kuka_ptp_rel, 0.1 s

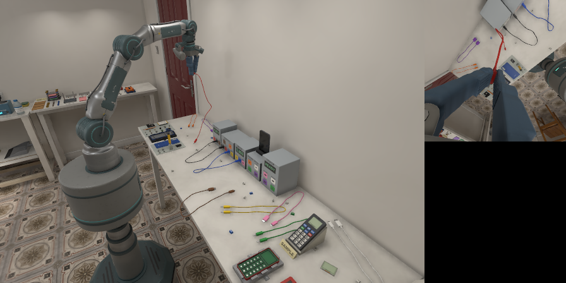R joints -18 31 56 4 89 -95, 630 217 464, 4 9 -100, -91 -40 -7, 7. Torso joints 224. Base. Camera 33 -1132 776, 41 78 -47, 87 -49 -5

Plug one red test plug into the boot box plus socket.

PTP_REL {A1 -0.04, A2 0.02, A3 -0.19, A4 -0.09, A5 0.19, A6 0.33}
GRIP(6.8)
